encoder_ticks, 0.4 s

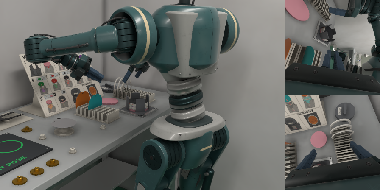R joints 67 49 -82 109 50 -61 -135, 526 -164 127, 51 19 -84, 35 -94 0, 110. L joints 75 41 -91 81 -38 72 -29, 440 79 174, -40 -77 -50, -59 -21 78, 12. Torso joints 486. Base. Camera -782 848 533, 74 -61 -29, -63 -77 4
2813,2609,1115,3288,2619,1353,515,110,2903,2512,1012,2969,1619,2866,1713,12,486,0,0,2048

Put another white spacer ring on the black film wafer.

2713,2632,1151,3199,2409,1596,563,110,2952,2618,978,3124,1482,2755,1701,12,486,0,0,2048
